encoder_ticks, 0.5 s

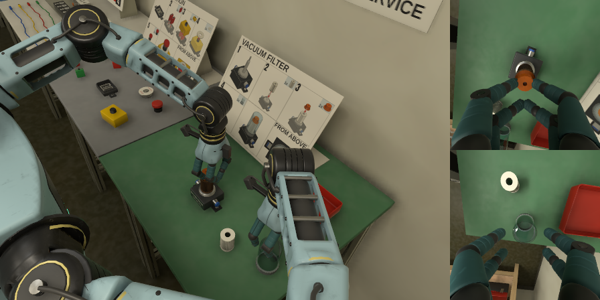R joints 104 63 -109 112 -86 82 -137, 443 -264 131, 0 0 -100, 100 8 0, 58, tips 19 -37 131, 19 37 131, -19 37 131, -19 -37 131. L joints 107 4 -117 81 -68 69 84, 466 -32 112, 0 0 -100, 97 25 0, 17, tips 18 16 131, 19 -17 131, -19 -7 127, -19 4 127. Torso joints 726. Base. Camera 105 -465 762, 48 52 -71, 75 -66 2
3236,2764,812,3325,1067,2982,492,58,19,-37,131,19,37,131,-19,37,131,-19,-37,131,3269,2089,720,2973,1278,2831,3003,17,18,16,131,19,-17,131,-19,-7,127,-19,4,127,726,0,0,2048

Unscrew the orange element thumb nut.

3236,2765,812,3326,1066,2981,492,59,19,-38,131,19,37,131,-19,37,131,-19,-37,131,3332,2078,628,2968,1376,2771,3794,2,18,4,126,19,2,123,-19,2,122,-19,-5,122,726,0,0,2048
